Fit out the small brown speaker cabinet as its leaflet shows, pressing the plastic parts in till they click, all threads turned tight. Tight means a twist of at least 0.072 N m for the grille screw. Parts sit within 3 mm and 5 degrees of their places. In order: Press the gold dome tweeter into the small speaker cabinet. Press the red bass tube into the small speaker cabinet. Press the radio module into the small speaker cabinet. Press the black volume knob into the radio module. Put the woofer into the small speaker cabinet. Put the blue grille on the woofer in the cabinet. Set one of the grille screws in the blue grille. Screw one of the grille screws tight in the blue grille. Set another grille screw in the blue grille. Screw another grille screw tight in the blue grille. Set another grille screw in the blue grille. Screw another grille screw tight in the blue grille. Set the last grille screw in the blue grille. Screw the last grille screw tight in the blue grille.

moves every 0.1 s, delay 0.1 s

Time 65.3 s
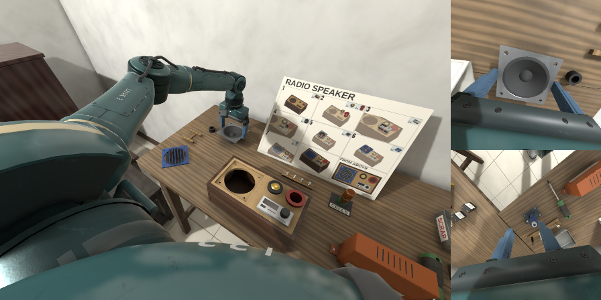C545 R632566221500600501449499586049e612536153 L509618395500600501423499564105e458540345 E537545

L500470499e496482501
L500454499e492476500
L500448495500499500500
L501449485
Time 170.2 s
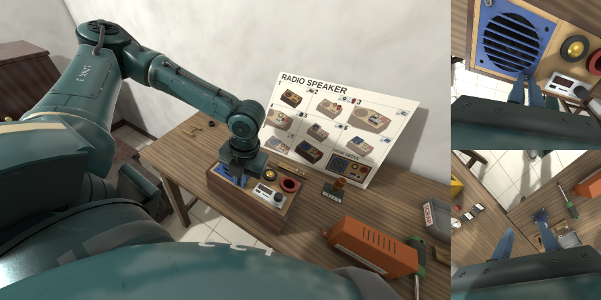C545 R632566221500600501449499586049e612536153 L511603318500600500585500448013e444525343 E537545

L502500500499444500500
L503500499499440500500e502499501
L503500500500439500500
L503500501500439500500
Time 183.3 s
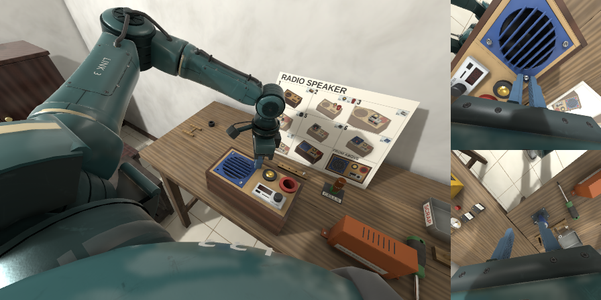C545 R632566221500600501449499586049e612536153 L525603336500600500495500600013e456520343 E537545

L499499502500439500500e501494499
L499500502499447500488
L500500500500489500500
L501501498500534500500e501501500
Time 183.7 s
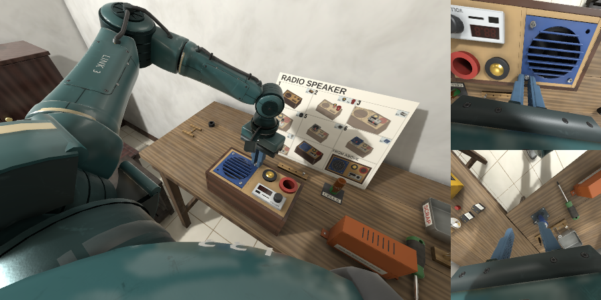C545 R632567221500600501449499586049e612536153 L525603337500600500427500568008e457519343 E537545

L501501497500557500500
L500501497500561500500
L500501497500561500500e499504501
L499501497500560500500
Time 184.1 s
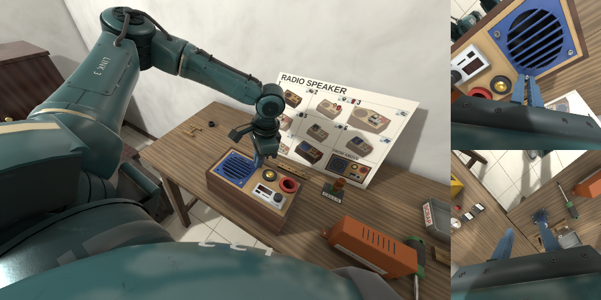C545 R632566221500600501449499586049e612536153 L525603336500600500498500600008e456520343 E537545

L498501498500561500500
L498501499500553500510e498502500
L499501501500511500505
L502500502500466500500
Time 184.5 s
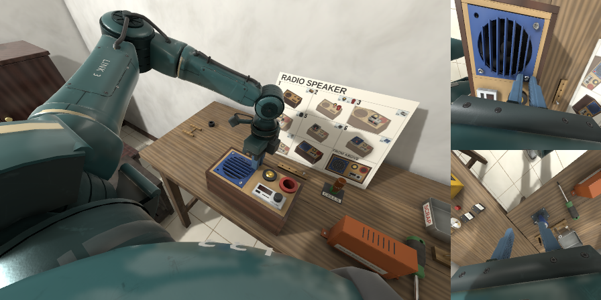C545 R632566221500600501449500586049e612536153 L525603335500600500568500573016e455521343 E537545

L501499502500444500500e504495499
L501499503500439500500
L500500503500439500500
L499500503500439500500e501496499
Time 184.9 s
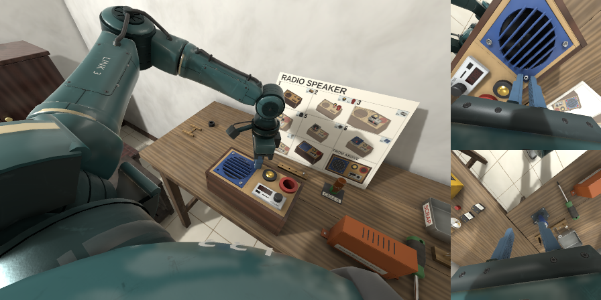C545 R632566221500600501449499586049e612536153 L525603336500600500495500600013e456520343 E537545

L498500502500439500500
L499500502500443500500
L499500501499464500500e501497499
hold
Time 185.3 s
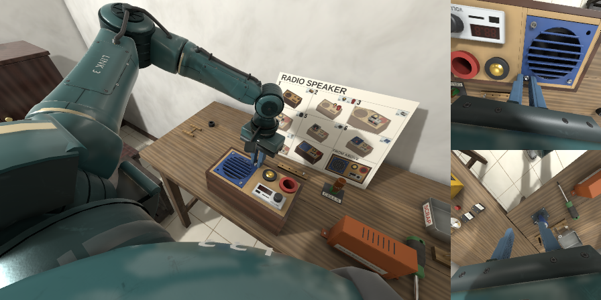C545 R632566221500600501449499586049e612536153 L525603337500600500423500564013e456519343 E537545

L500500500500498500500
hold
hold
L501500499500525500487
L502500498500550500500
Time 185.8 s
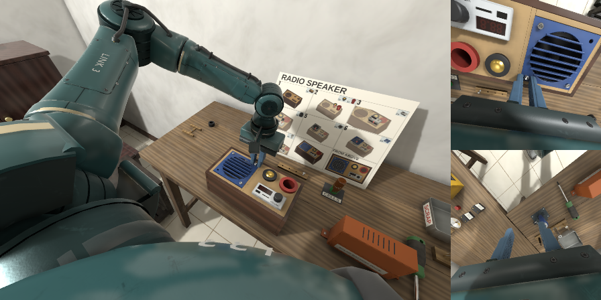C545 R632566221500600501449499586049e612536153 L525603337500600500422500563013e456518342 E537545

L501500497500560500500e500503501
L501500497500560500500
L500500497500561500500
L499500497500561500500e499502500
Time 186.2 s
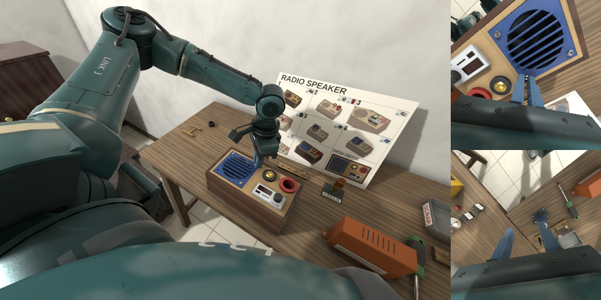C545 R632566221500600501449499586049e612536153 L525603336500600500498500600008e456520343 E537545

L499500498500561500500
L499500498500553500510
L500500500500511500505
L501500502500466500500e503495499
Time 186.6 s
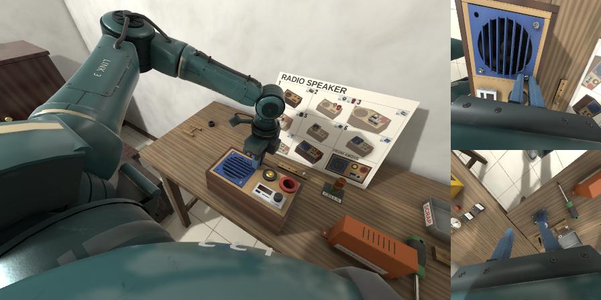C545 R632566221500600501449500586049e612536153 L525603335500600500568500573015e456521343 E537545

L501500503500444500500
L501499503500439500500
L500500503500439500500e502495499
L499500503500439500500
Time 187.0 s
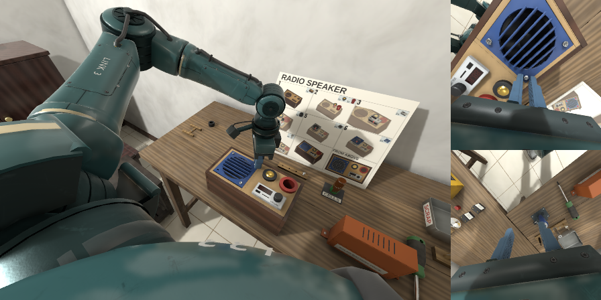C545 R632566221500600501449499586049e612536153 L525603336500600500495500600013e456520343 E537545

L499500502500439500500
L498500501500447500487e499497499
L499500500500489500500
L501500498500534500500e501500500
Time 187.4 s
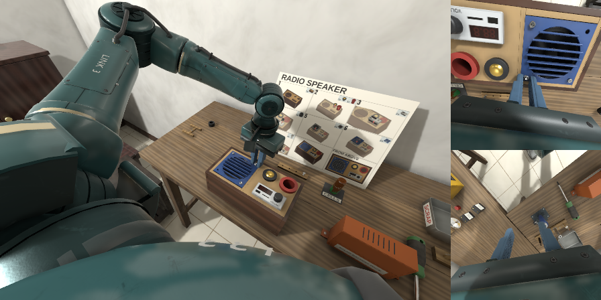C545 R632566221500600501449500586049e612536153 L525603337500600500427500568009e456519343 E537545

L501500498500556500500
L501500497500561500500
L500500497500561500500e499504501
L500500497500560500500
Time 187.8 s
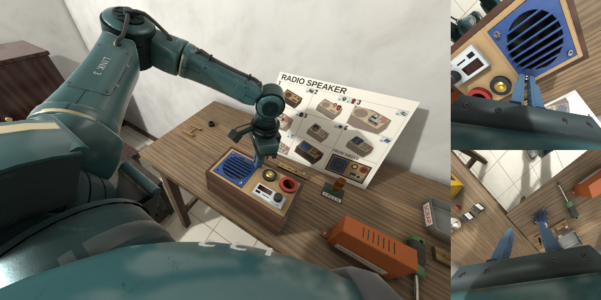C545 R632566221500600501449499586049e612536153 L525603336500600500498500600008e456520343 E537545

L499500498500561500500
L499500498500553500510e499501500
L500500500500512500505
L501500502500467500500
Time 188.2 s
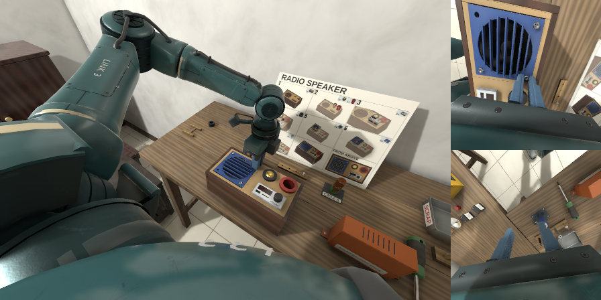C545 R632566221500600501449500586049e612536153 L525603335500600500568500574013e456521343 E537545

L501500503500444500500
L501500503500439500500e503495499
L500500502500439500500
L499500502500439500500
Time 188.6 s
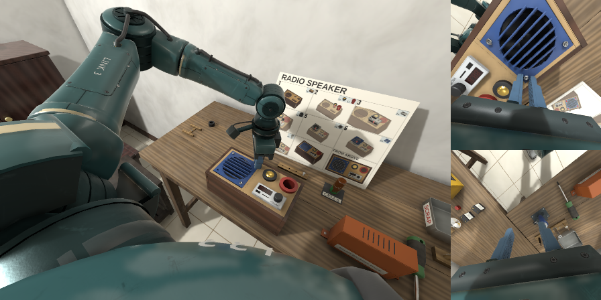C545 R632566221500600501449499586049e612536153 L525603336500600500495500600013e456520343 E537545

L498500503500439500500e500495499
L498500503500447500487
L500500500500489500500
L501500498499534500500e500502500
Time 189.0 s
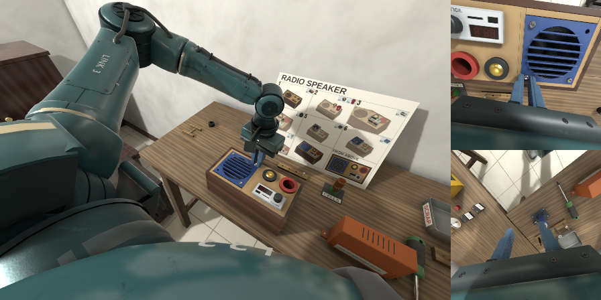C545 R632567221500600501449499586049e612536153 L525603337500600500427499568009e456519343 E537545

L501500497499557500500
L501500497500560500500
L500500497500561500500e499503501
L499500497500561500500
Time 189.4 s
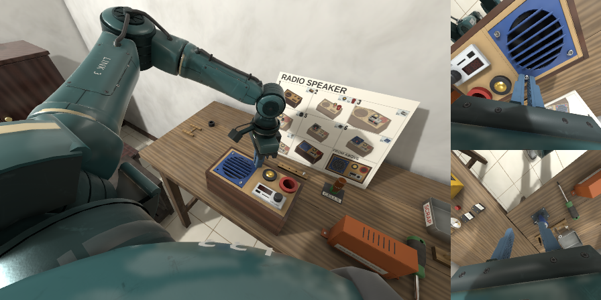C545 R632566221500600501449500586049e612536153 L525603336500600500497500600008e456520343 E537545

L499500497500561500500e497503501
L498500498500553500510
L500500500500511500505e500499500
L501500503500466500500
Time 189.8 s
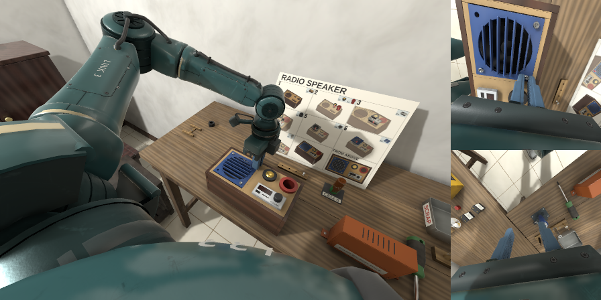C545 R632566221500600501449499586049e612536153 L525603335500600500568500573012e456522343 E537545

L502500503500444500500e502495499
L500500503500439500500
L500500503500439500500e501495499
L499500503500439500500
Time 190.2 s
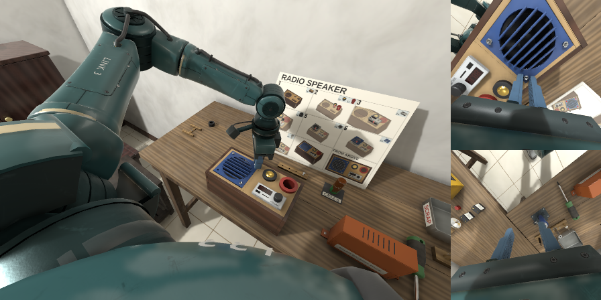C545 R632566221500600501449500586049e612536153 L525603336500600500495500600013e456520343 E537545

L499500502500440500500
L498500502500443500500e499496499
L499500501500464500500
hold
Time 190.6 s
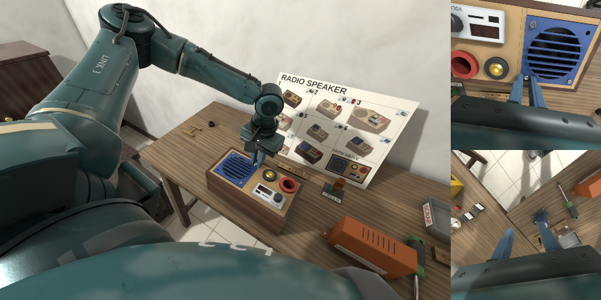C545 R632566221500600501449500586049e612536153 L525603337500600500423500564013e456519343 E537545

L500500500500498500500
hold
L500500500500504500487
L501500499500525500500
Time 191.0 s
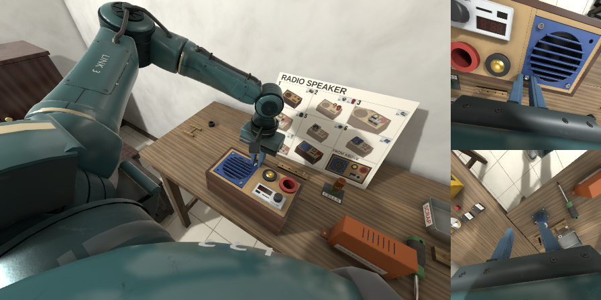C545 R632566221500600501449500586049e612536153 L525603337500600500420500560013e456519343 E537545

L501500498500547500500e501501500
L501500497500559500500
L501500497500561500500
L500500497500560500500e499504501
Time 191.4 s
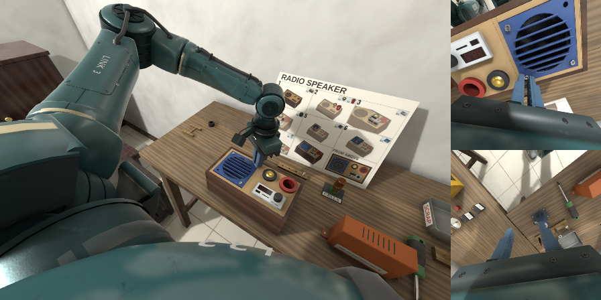C545 R632566221500600501449499586049e611536153 L525603336500600500476500597008e456519343 E537545

L499500497500561500500
L498500497500561500500e498501500
L498500498500553500510
L499500500500512500505
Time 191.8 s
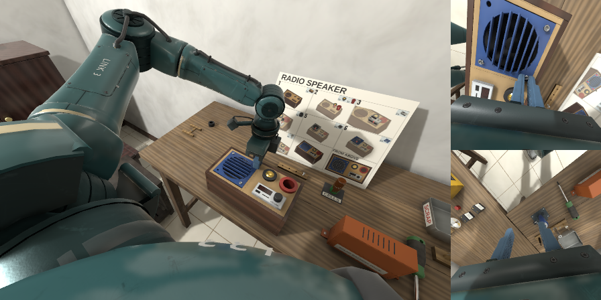C545 R632566221500600501449500586049e612536153 L525603335500600500559500581008e456521343 E537545

L501500502500467500500
L502500503500443500500e504495499
L501500503500439500500
L500500503500439500500
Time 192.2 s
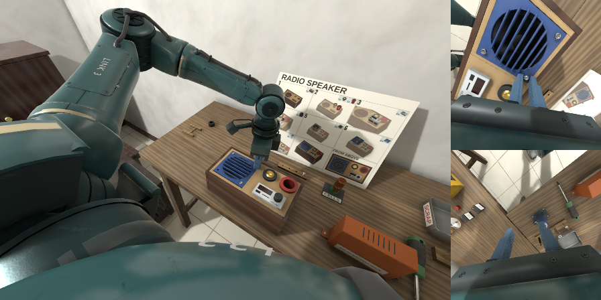C545 R632566221500600501449499586049e612536153 L525603336500600500517500599013e456521343 E537545

L499500503500440500500e501496499
L499500503500439500500
L499499502500448500487
L500500500500489500500e500499500
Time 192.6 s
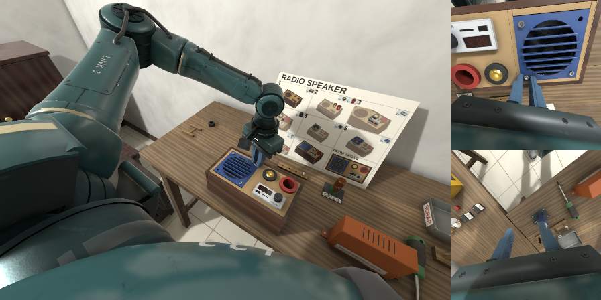C545 R632566221500600501449499586049e612536153 L525603337500600500435500576013e456519343 E537545

L501500498500533500500
L501500497500556500500e499503501
L501500497500561500500
L500500497500561500500e500501500
